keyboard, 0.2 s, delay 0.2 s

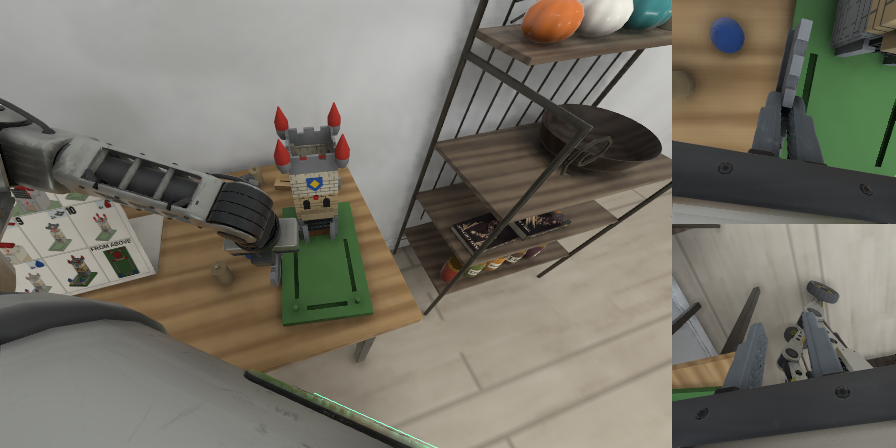R 399 285 57, 0 100 0, 27 0 -96, 33. L -121 432 264, -3 95 32, 100 1 8, 8. Base. Head 20 53. Camera 525, 0 79 61, 100 0 0

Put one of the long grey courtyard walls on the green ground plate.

L> d4 f5 s3 x8
